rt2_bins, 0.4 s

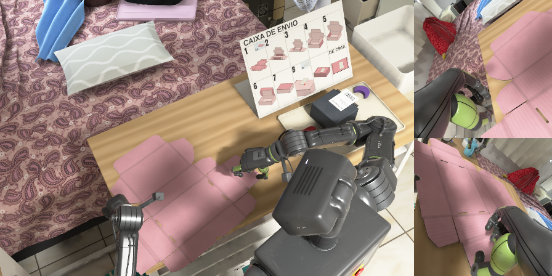R 374 -115 51, 10 9 -99, 70 70 14, 26, tips 16 18 106, 16 75 107, 6 43 74, -10 40 66, -22 39 60. L 515 264 70, 4 -1 -100, -100 7 -4, 19, tips 15 -27 124, 24 -59 125, 6 -64 125, -10 -41 66, -21 -39 60. Base. Camera -168 430 1347, 47 -34 -81, -65 -76 -5

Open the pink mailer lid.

0 128 128 128 128 128 128 186 128 128 128 128 128 128 128 128 128 128 128 128 128 128 128 128 128 128 128 128 128 240 128 124 128 128 133 128 128 133 128 128 128 128 128 128 128 128 128 128
